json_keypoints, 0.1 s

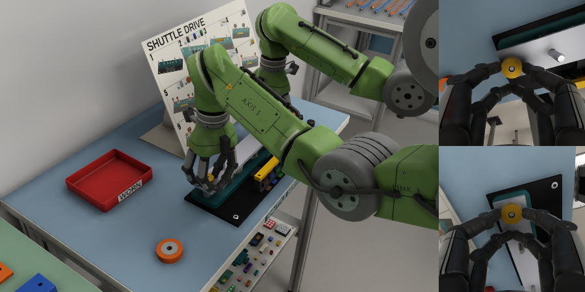R 475 -169 952, -1 1 -100, -97 23 1, 24, tips 18 -20 146, 18 20 146, -18 6 145, -18 -5 146. L 455 99 953, 0 0 -100, -32 -95 0, 24, tips 18 20 147, 18 -21 146, -18 -5 146, -18 6 146. Base. Camera 75 637 1530, 45 -67 -59, -82 -57 2
{"right": {"points": [476.2, -169.3, 1072.1, 496.9, -173.6, 951.9, 454.1, -163.6, 952.2], "thumb": [18.2, -19.8, 146.0], "index": [18.4, 20.1, 145.8], "middle": [-18.4, 5.9, 145.4], "ring": [-18.4, -5.0, 145.6]}, "left": {"points": [454.7, 99.5, 1072.9, 447.4, 78.1, 953.0, 461.8, 120.2, 952.8], "thumb": [18.1, 19.7, 146.6], "index": [18.4, -20.8, 146.3], "middle": [-18.4, -4.9, 145.8], "ring": [-18.4, 5.9, 145.6]}, "base": [0.0, 0.0, 0.000]}

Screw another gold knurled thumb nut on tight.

{"right": {"points": [482.9, -172.4, 1072.5, 493.8, -182.1, 952.5, 471.7, -162.9, 952.5], "thumb": [18.4, -9.5, 142.5], "index": [18.4, 5.9, 141.2], "middle": [-18.4, -8.3, 138.2], "ring": [-18.4, 9.6, 138.3]}, "left": {"points": [458.7, 106.0, 1073.4, 448.4, 96.1, 953.3, 470.1, 116.5, 953.4], "thumb": [18.0, 8.2, 142.8], "index": [18.4, -3.3, 140.3], "middle": [-18.4, 9.6, 138.2], "ring": [-18.4, -8.3, 138.6]}, "base": [0.1, 0.0, 0.000]}
